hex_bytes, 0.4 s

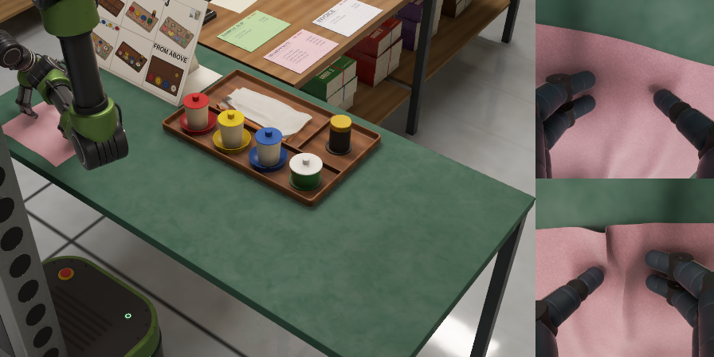R -503 1369 1685, -1 100 0, -60 -1 -80, 35, tips 0 -27 146, 12 25 147, -12 25 147. L -634 1363 1792, -1 100 -1, 54 1 84, 49, tips 0 34 146, 12 -33 146, -12 -33 147. Base. Camera 2168, 0 67 74, 100 1 0

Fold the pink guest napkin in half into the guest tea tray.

7FD804837800800800B938008008008008008008008008008008008008008008009C4800800800800800800800800800800800800
